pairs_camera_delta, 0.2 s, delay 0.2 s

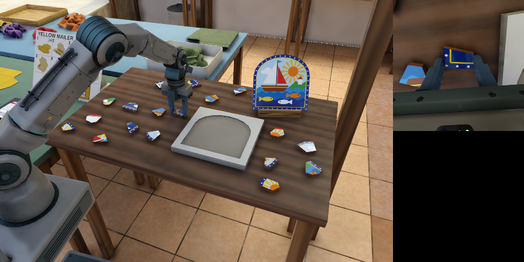R -71 -78 1186, 3 79 61, 89 25 -38, 47. Base. Camera 690, -3 -79 -62

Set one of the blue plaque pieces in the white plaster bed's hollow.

position x=+29 y=-12 z=-56 rotation rx=-0.2 ry=-11.2 rz=-8.4 grip=-11
